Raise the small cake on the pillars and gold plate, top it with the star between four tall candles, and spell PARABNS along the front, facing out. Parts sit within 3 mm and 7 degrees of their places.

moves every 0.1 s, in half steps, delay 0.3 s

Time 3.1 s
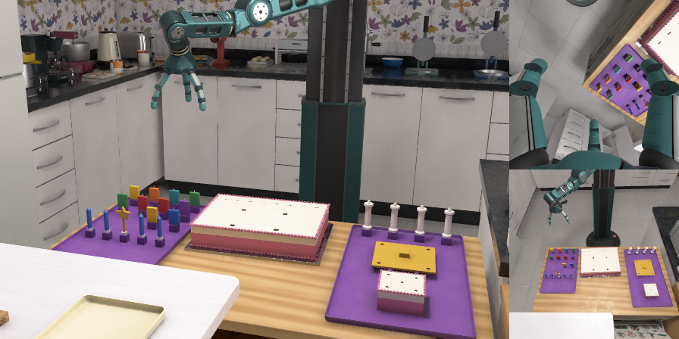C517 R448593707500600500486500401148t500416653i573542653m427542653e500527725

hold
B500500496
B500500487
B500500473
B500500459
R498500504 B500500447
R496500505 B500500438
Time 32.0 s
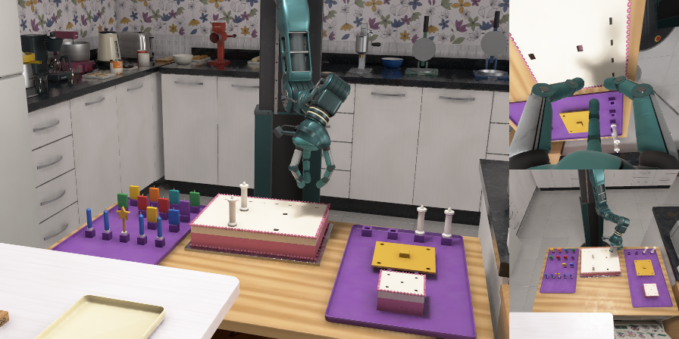C517 R540629630499600501578501563036t500473652i523513653m477513653e536587702

R574510491499462498500
R574510491500462497500
R572512492502462499500
R574512491500462500500
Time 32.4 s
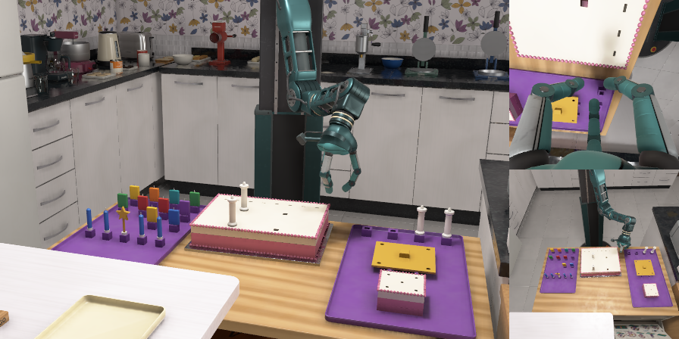C517 R556632628499600500558501582036t500473652i523513653m477513653e540587702

R574510491499464498500
R574510491499464498500
R571510491499462498500
R574510491500462497500
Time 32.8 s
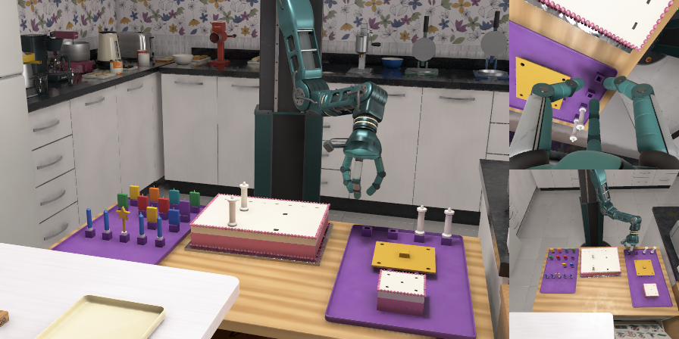C517 R575634626499600500529500596036t500473652i523513653m477513653e546584698

R577512491500464497500
R583512489499466498500
R581510490500472500500
R574510491500480500500
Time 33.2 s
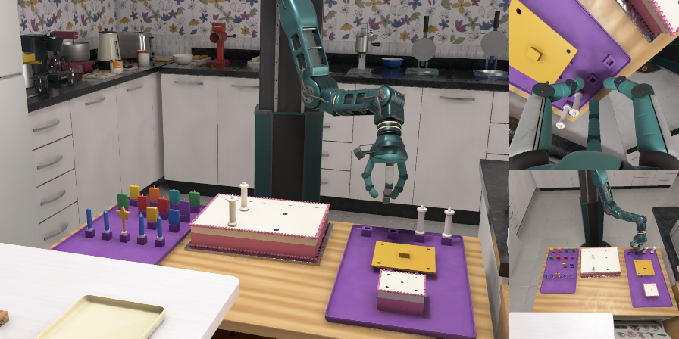C517 R591637625500600500501500600036t500473652i523513653m477513653e552581694

R555508493499490498500
R535504496
R519502498
R507500500
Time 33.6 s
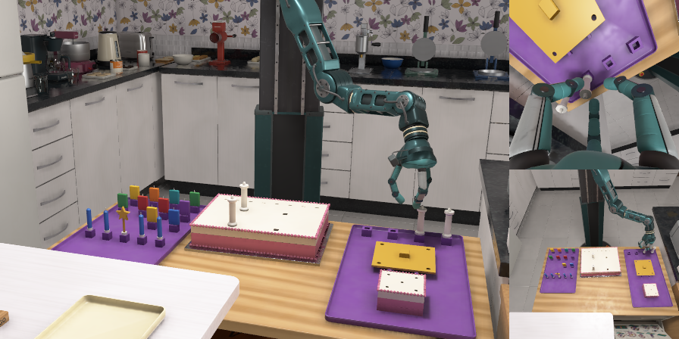C517 R607639623499600500482500598036t500473652i523513653m477513653e561575689

hold
hold
hold
hold
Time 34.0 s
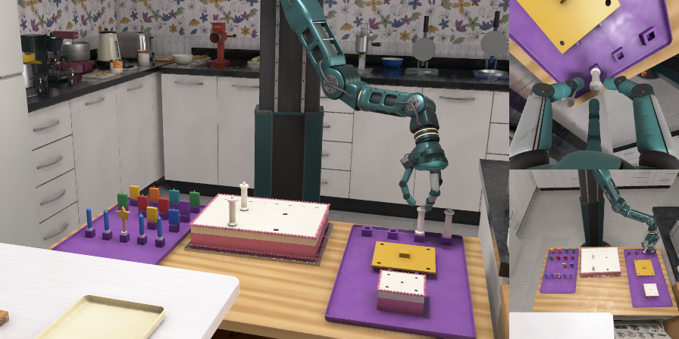C517 R611640622500600500482500598036t500473652i523513653m477513653e563574688

R500526503500498500500t500506500i495497500m506497500
R499548506t500511500i490494500m510494500
R499544506502498499500t500504499i494497498m506496498
R501526502t500515493i481489489m519489489
R500512500500500500500t500504500i497498500m503498500
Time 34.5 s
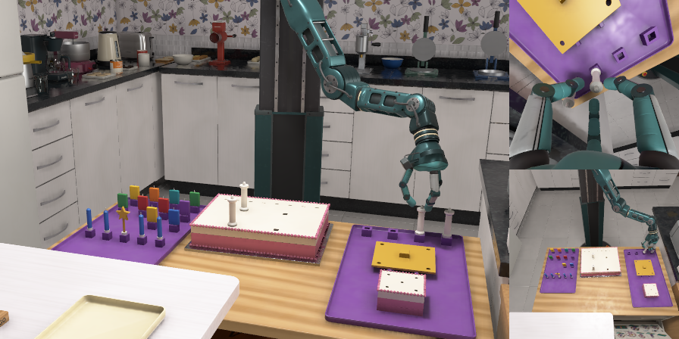C517 R611644623500600500481500598030t500477653i521512653m479512653e564574688

Rt500507497i492495496m509495496
R498502501t500518490i478487485m522487485
Rt500528481i466481470m534480469
Rt500526483i468482473m532482472
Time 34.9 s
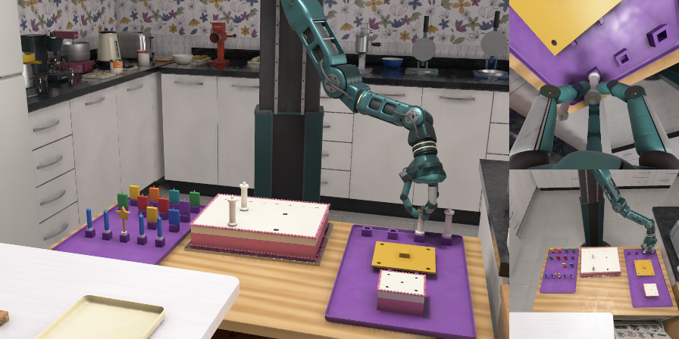C517 R611648623500600500481500598013t500484651i512507651m488507651e564573687

R500498500
R500480500
R496458498
R476446496500506500500
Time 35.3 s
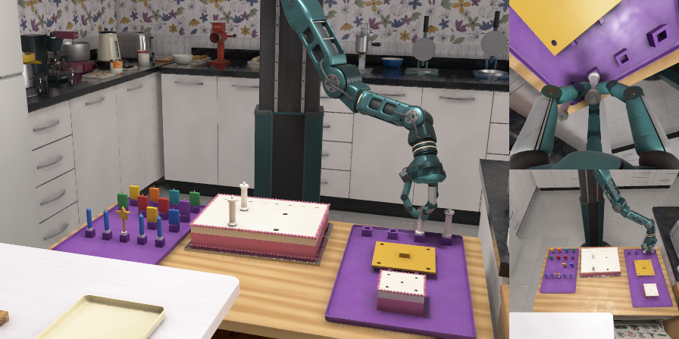C517 R611648623500600500481500598009t500486650i511506650m490506650e564573687

R453448491500512500500
R439460486500522500500
R432474484500530500500
R432486484501536502500
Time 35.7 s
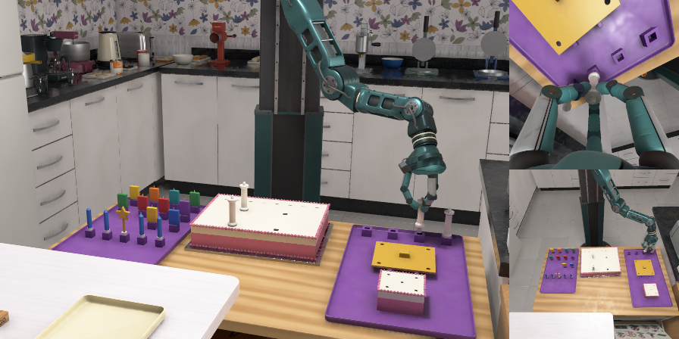C517 R608640623500600500484500599009t500486650i511506650m490506650e560576689

R435490484501538502500
R439492486500536500500
R439492486500536500500
R438490485501538502500
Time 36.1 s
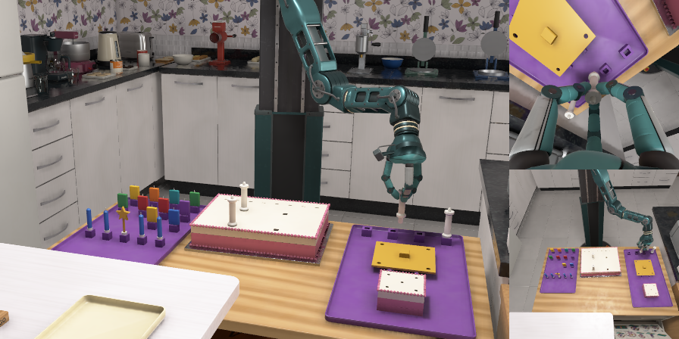C517 R593634619500600500507500600009t500486650i511506650m490506650e554578690

R438490485501538502500
R438490485500536500500
R439492486500536500500
R438492485500536500500
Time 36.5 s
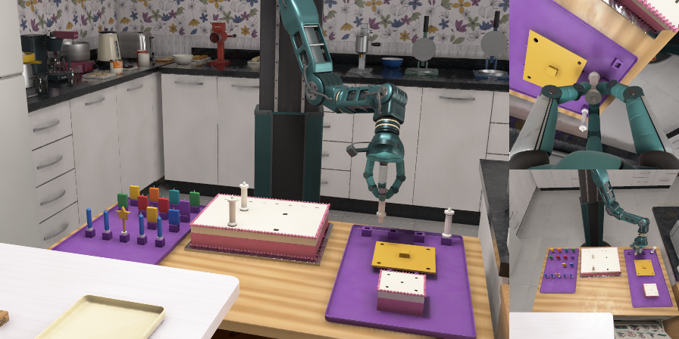C517 R582633616501600500531499595009t500486650i511506650m490506650e552579689

R438490485501536502500
R436490486501538502500
R437492488500538500500
R439492486500536500500
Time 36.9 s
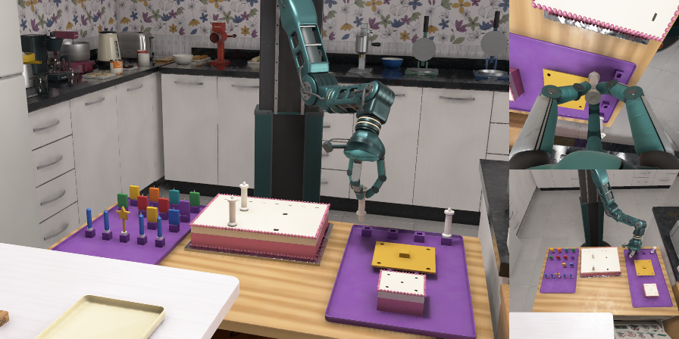C517 R566631613501600500558499581009t500486650i511506650m490506650e547579686

R438490485501536502500
R438490485501536502500
R437492488500536500500
R437492488500538500500
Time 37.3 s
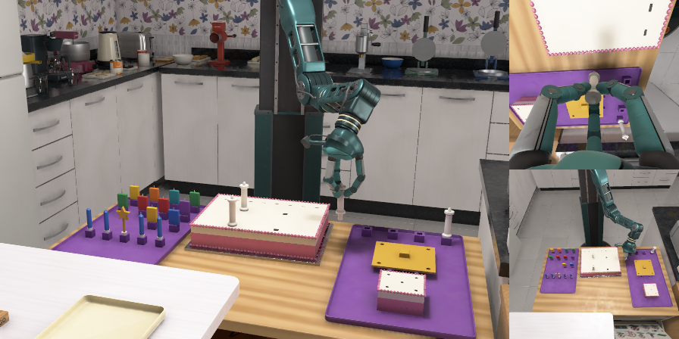C517 R553629610501600500579499562009t500486650i511506650m490506650e543577682

R438492485501538502500
R438492485501536502500
R436492486500536500500
R431496485500536500500
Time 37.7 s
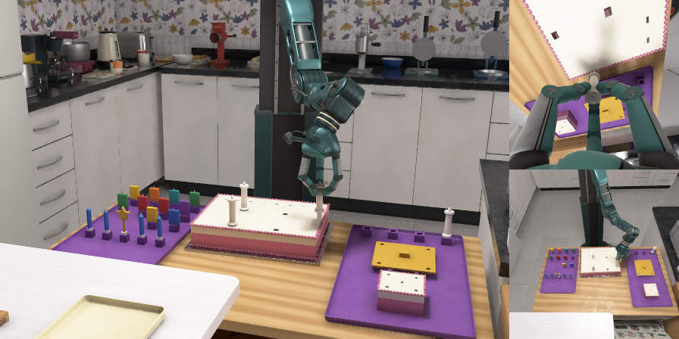C517 R541627607502600500591498541009t500486650i511506650m490506650e540575678

R427500483501532502500
R435512484501522502500
R449524489500514500500
R472526494
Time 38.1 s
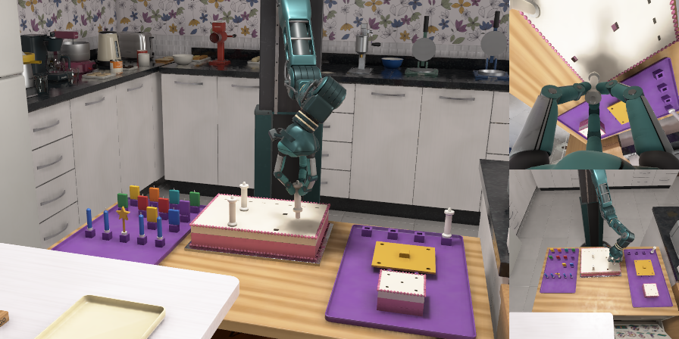C517 R527626604502600500599498514009t500486650i511506650m490506650e535571672

R493520498
R500512500
R501506502
hold
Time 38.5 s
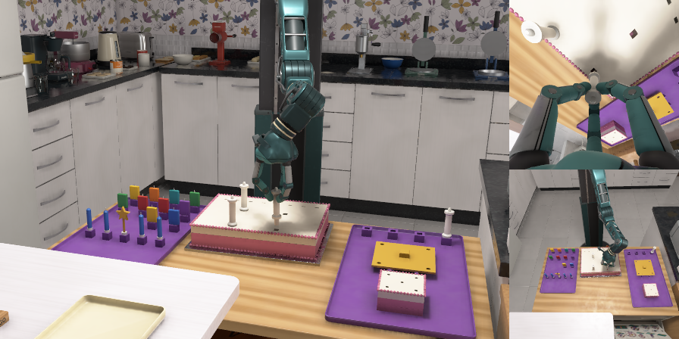C517 R516630601502600501600498502009t500486650i510506650m490506650e530568667

hold
hold
hold
hold
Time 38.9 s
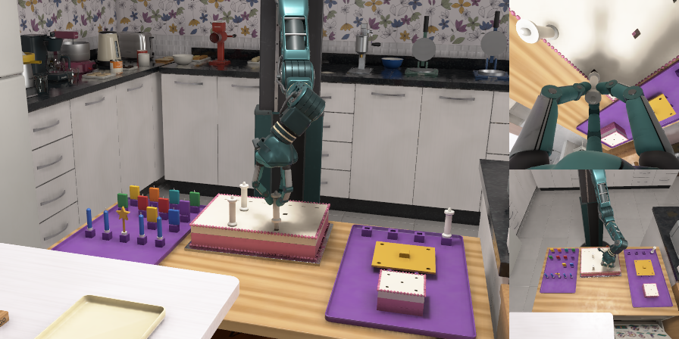C517 R516632601501600500600499503009t500486650i511506650m490506650e530568667

R503500500498500504500
R504500502496500508500
R504502502498500507500
R501504502
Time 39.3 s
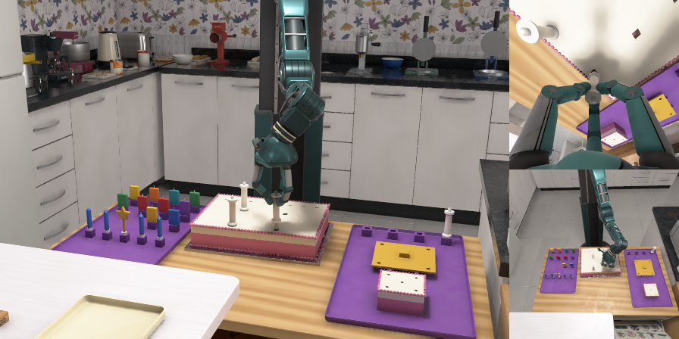C517 R516632601500600500600500503009t500486650i511506650m490506650e531568667

R500510500
R498514501
R500510500
R500504500
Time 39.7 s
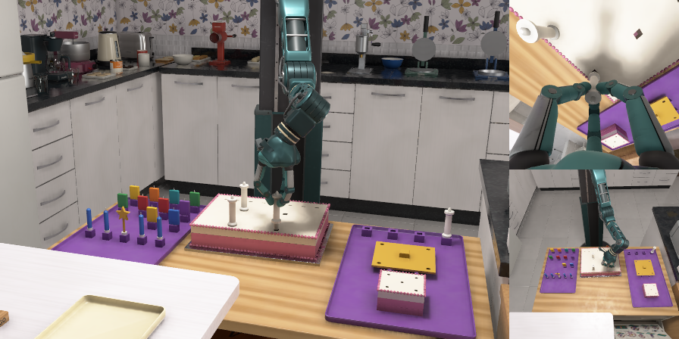C517 R516633601497600499600503503009t500486650i511506650m490506650e532568668

hold
hold
R500512500
R500522500
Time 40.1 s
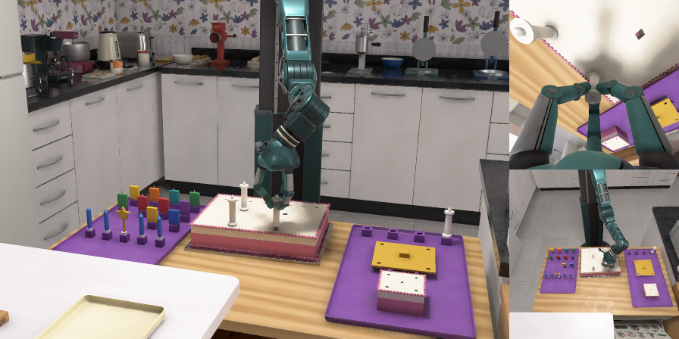C517 R516634601497600499600503503009t500486650i510506650m490506650e532568668

R500520500
R500514500
R500508500
Ri468482472
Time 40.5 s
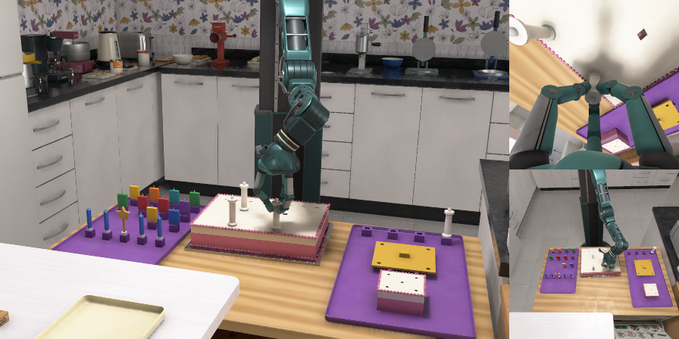C517 R516638601497600499600503503009t500486650i511506650m490506650e532568667

Rt500526483m532482472
hold
Rt500520488i474486480m526486480
Rt500507497i490495495m510495495
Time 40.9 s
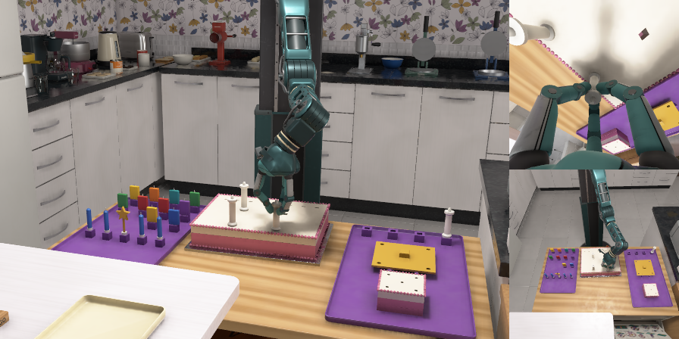C517 R516638601497600499600503503009t500486650i510506649m490506650e532567667

Rt500499500i500500501m500500501
Rt500499500i501500500m499500500
Rt500499500i501501500m499501500
Rt500498499i501501499m498501499
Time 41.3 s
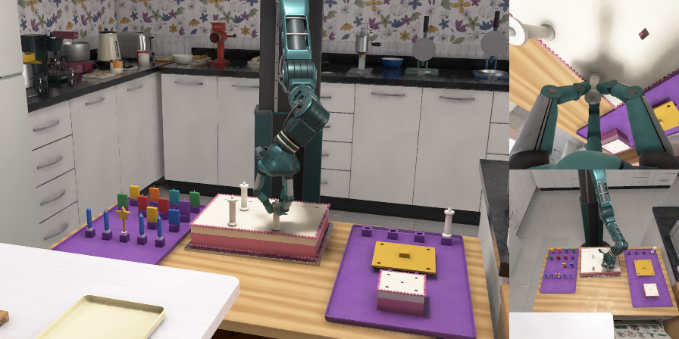C517 R516637601497600498600503503011t500485651i511507650m489506650e532568667

Rt500494500i506503500m494504500
Rt500490501i510506501m490506501
Rt500493502i509505502m492505502
Rm495503502
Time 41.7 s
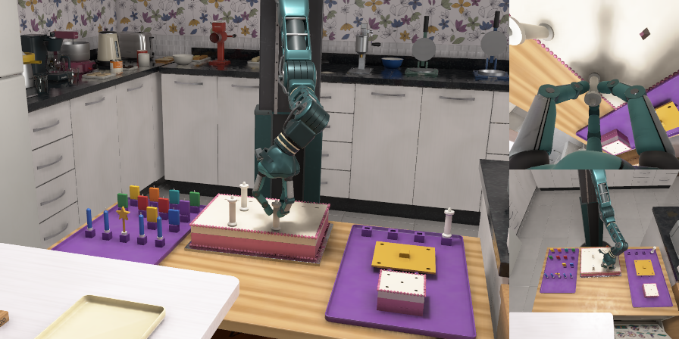C517 R516639601497600499600503503015t500482650i513508650m487508650e532568667

R500498500t500499501
R500482500
R500464500m499501500
R500456500
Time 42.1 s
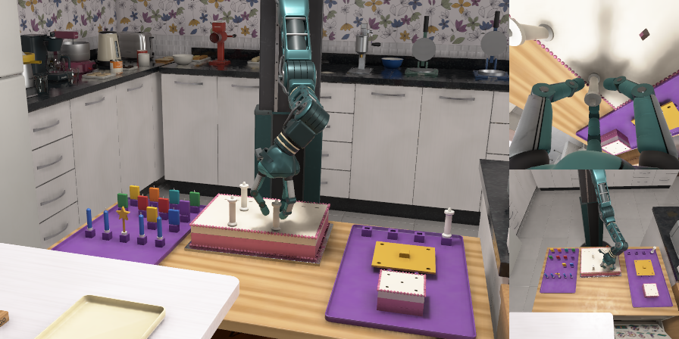C517 R516638601497600499600503503035t500474652i523513652m478513652e532568667

R504456502
R521460504502496499500
R543466507502490499500
R565480508500480500500
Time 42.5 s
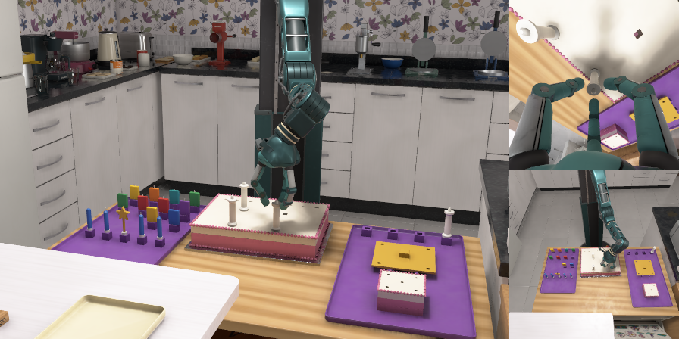C517 R516631601497600499600503503036t500474652i523513652m477513652e532569668

R576494510500470500500
R573504512499464498500
R564508511498464497500
R559510510499464498500
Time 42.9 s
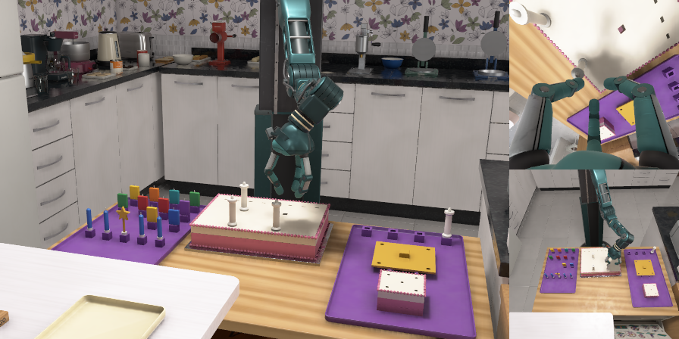C517 R527625603498600499599502514036t500474652i523513652m477513652e535571671

R560510509499462498500
R560510509499462498500
R560510509499462498500
R562510508498462497500
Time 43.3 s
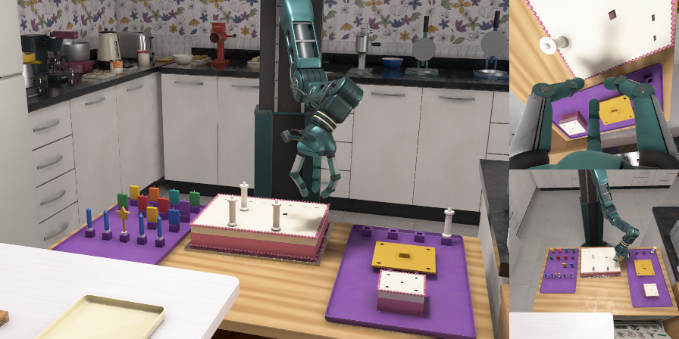C517 R543627606499600497590502543036t500474652i523513652m477513652e541575678

R560510509498462497500
R559510510497462500500
R560508509497464500500
R560510509497464500500
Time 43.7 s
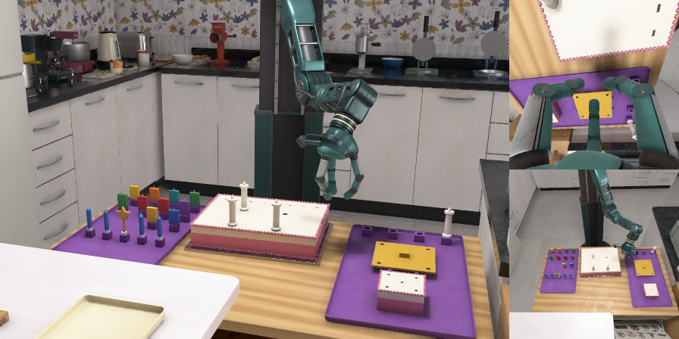C517 R556629608502600496574501567036t500474652i523513652m477513652e545578683

R560510509496462498500
R560510509496462498500
R560508509497462500500
R559510510497462500500
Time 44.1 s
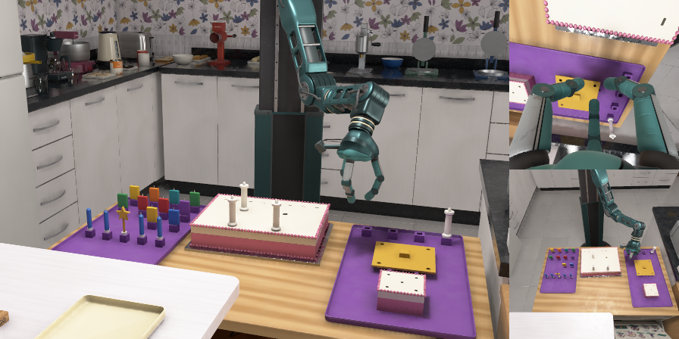C517 R569631610503600495553503585036t500474652i523513652m477513652e547579687

R560510509497462500500
R560510509497464500500
R560510509496464498500
R561510511496462498500
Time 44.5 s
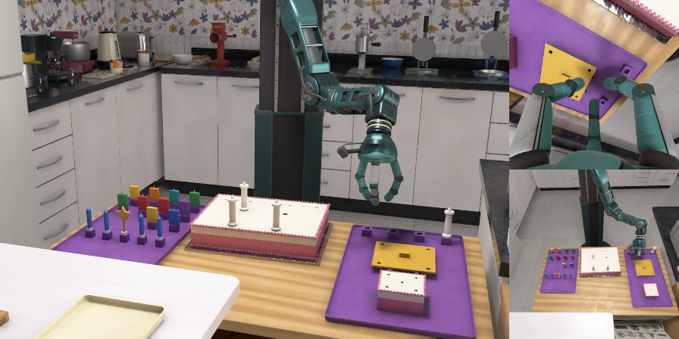C517 R582633612504600494526505596036t500474652i523513652m477513652e550580689

R559510510497462500500
R559508508496464501500
R560508509494464499500
R560508509494462499500
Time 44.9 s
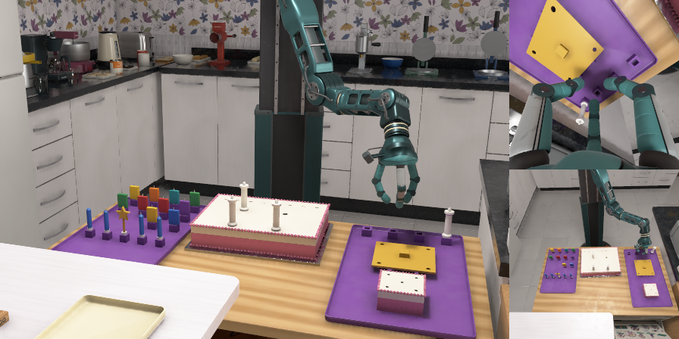C517 R595636614506600493499507600036t500474652i523513652m477513652e553579690

R561510511496462501500
R566510510496464501500
R571510511494466499500
R571512511497474500500
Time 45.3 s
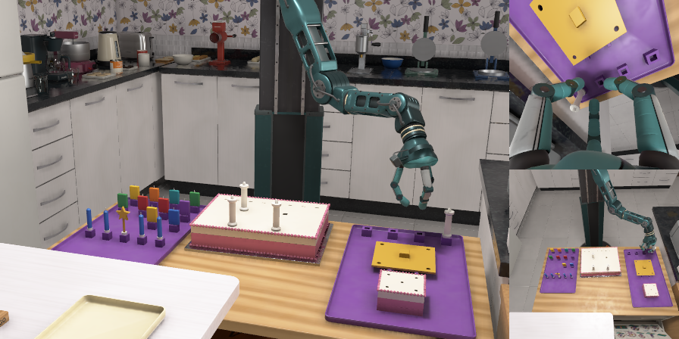C517 R608638616508599491471511595036t500474652i523513652m477513652e558577690

R564510511499482498500
R546506507
R526504505500498500500
R514500502
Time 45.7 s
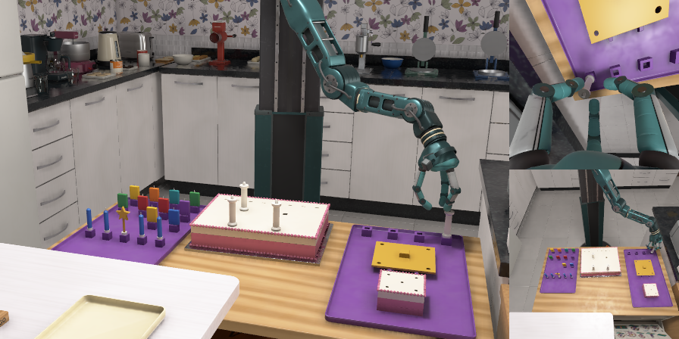C517 R622640618509599490454513588036t500474652i523513652m477513652e563574687

hold
R500500500499500498500
hold
hold
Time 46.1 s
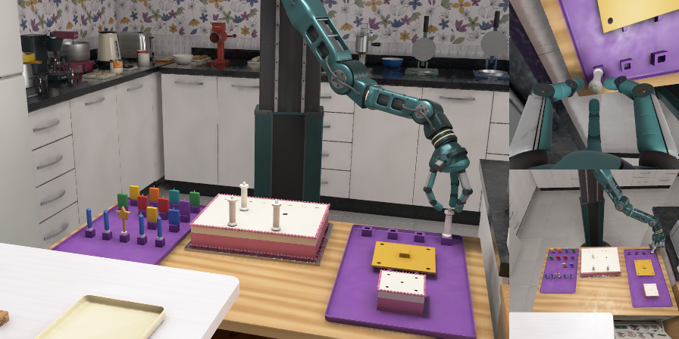C517 R627640619509599490451513586036t500474652i523513652m477513652e568570686

hold
R499524498t500503500i499499501m502499500
R498546497t500508500i494497501m507496500
R498544497t500511500i490494500m510494500
R500526500t500504499i494497498m505497498
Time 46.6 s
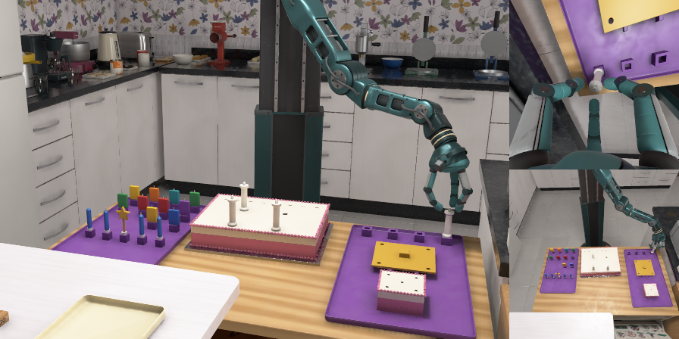C517 R627640619510599490451514586036t500474652i523513652m477513652e568570686

R500512500t500515493i481489490m519489490
Rt500503500i497498500m503498500
R500498500t500509497i489494495m510494495
Rt500520488i475486482m524486482
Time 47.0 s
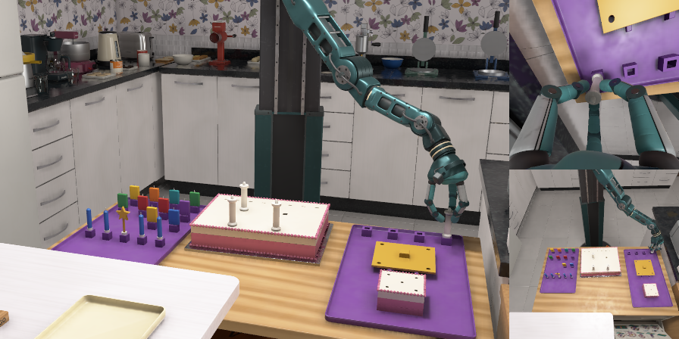C517 R627649619510599490451513586017t500483652i514508651m485508651e571566683

Rt500527481i468482472m532482472
R500498500t500523485i473484478m527484478
R500480500t500521487i474485480m526485481
R497458500500502500500
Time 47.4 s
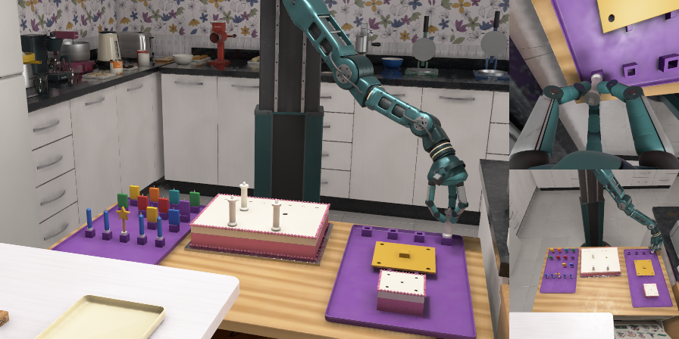C517 R627649619510599490451514586010t500487651i511506650m489507650e571566682

R474446502500506500500
R449446506503512500500
R431460508504522499500i475485480
R425474507504532499500
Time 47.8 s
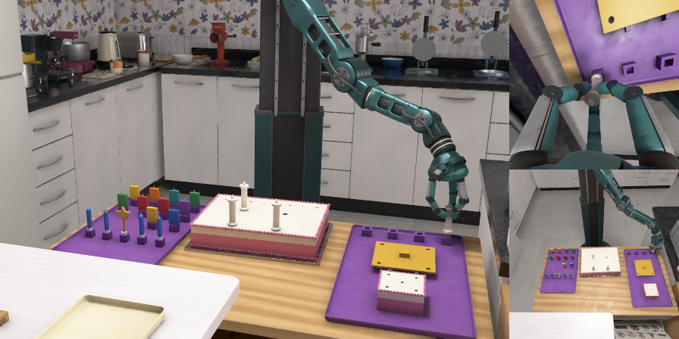C517 R627643619510599490452514587009t500487651i511506650m489507650e567571686

R425486507506536501500
R431490505504538502500
R432492504504538502500
R432492507504538502500
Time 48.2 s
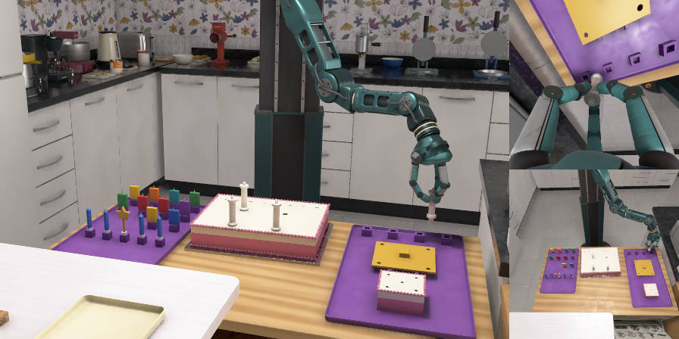C517 R612635620509599491469511594009t500487651i511506650m489506650e557579693

R432490507504538502500
R432490507503538500500
R431492505503538500500
R432492507504538502500
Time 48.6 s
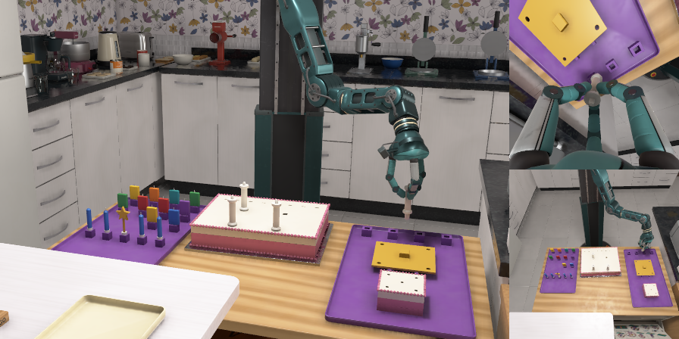C517 R599634621506599492494509599009t500487651i511506650m489506650e553582695

R432492507504538502500
R432492507504538502500
R432492507502538503500
R432490507501538502500
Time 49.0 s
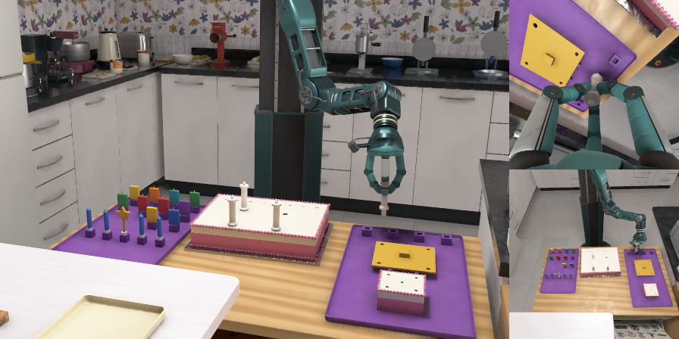C517 R584632623504600492522506597009t500487651i511506650m489506650e548584698

R431490505501538502500
R432492507501538502500t500520487i475486481m525486481
R434492506501538502500
R434492506502538503500
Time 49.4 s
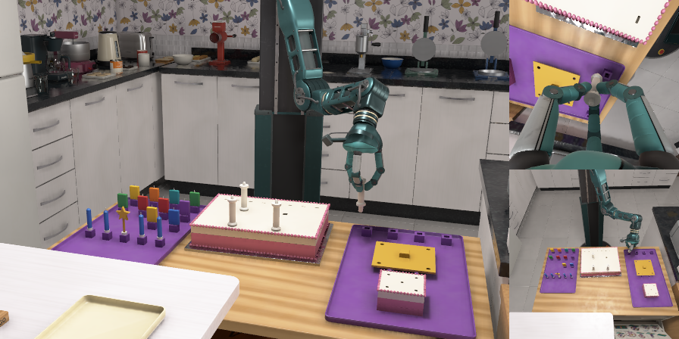C517 R567629624501600493552505585009t500487651i511506650m489506650e543585700

R432492507502538503500t500522487i474485480m526485480
R432490507501538502500t500523486i473484478m527484478
R432490507501536502500
R431492505500536503500
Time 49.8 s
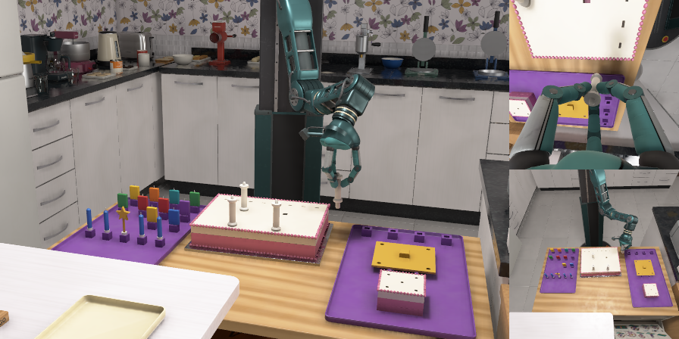C517 R552628626498600495574505567009t500487650i511506650m489506650e540586699

R425496507500536503500
R421500508500534503500
R429512507501524502500
R444524506501514502500
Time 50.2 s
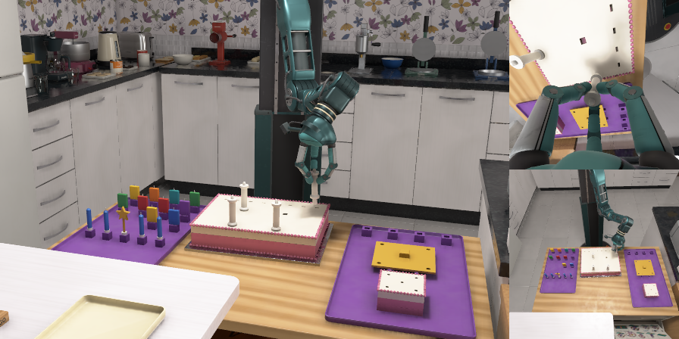C517 R539626627496600495588505547009t500487650i511506650m489506650e537586699

R468528504
R488524501
R500512500
R502504499
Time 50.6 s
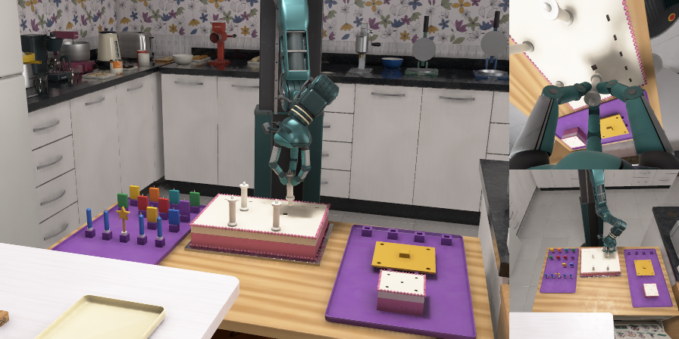C517 R523629628495600497595506529009t500487650i511506650m489506650e533587700

hold
R500500500
hold
hold
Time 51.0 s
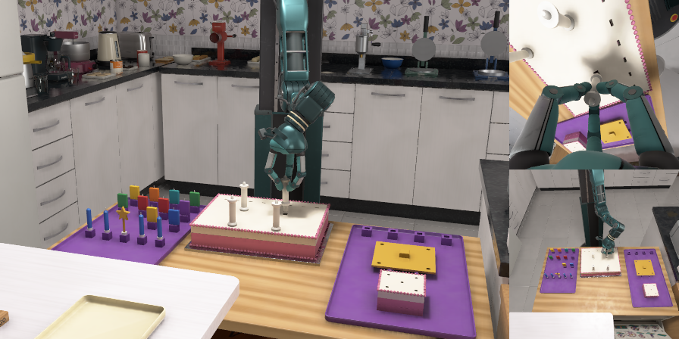C517 R523632628494600496595506530009t500487650i511506650m489506650e533587700

hold
R501502502496500505500
R502506503495500509500
R502506503496500508500
R501506502
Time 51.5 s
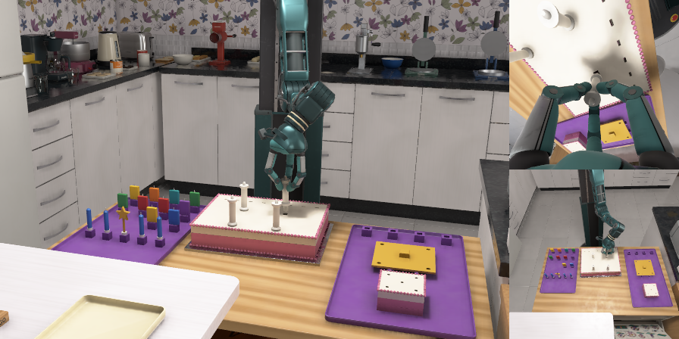C517 R523632628494600496595507529009t500487650i511506650m489506650e533587700

R500510500
R500516500
hold
hold
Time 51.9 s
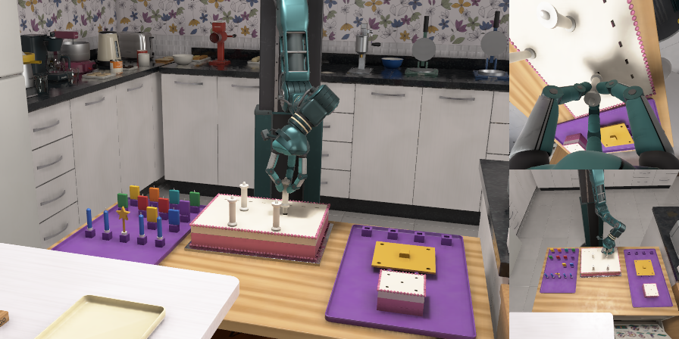C517 R523633629489599494595512529009t500487650i511506650m489506650e533587702

hold
R500512500
R500522500
R500522500
